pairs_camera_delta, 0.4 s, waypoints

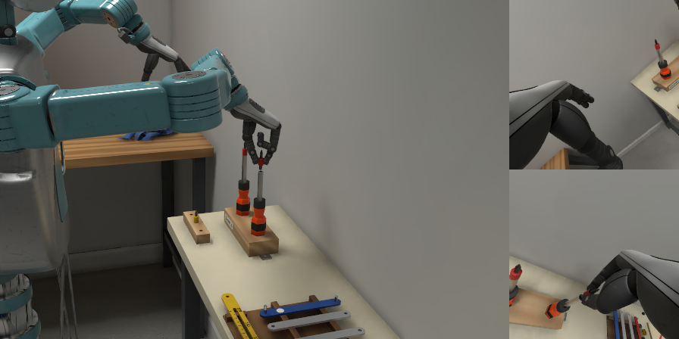R 14 -24 1419, -3 94 35, 100 4 -2, 0, tips 15 36 124, 16 57 126, 6 45 64. L -227 -205 1654, -3 93 36, -94 9 -32, 96, tips 15 12 123, 21 -106 124, 4 -106 125. Base. Camera 705, 3 -93 -36

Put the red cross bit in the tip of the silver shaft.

R: position x=+0 y=+10 z=+5 rotation rx=-0.7 ry=+0.1 rz=-0.8 grip=-1 thumb thumb_x=+2 thumb_y=+13 thumb_z=-4 index index_x=+2 index_y=-13 index_z=-5 middle middle_x=+0 middle_y=+0 middle_z=+0 | L: position x=+0 y=+0 z=+0 | base forward=+0 left=+0 turn_left=+0.0
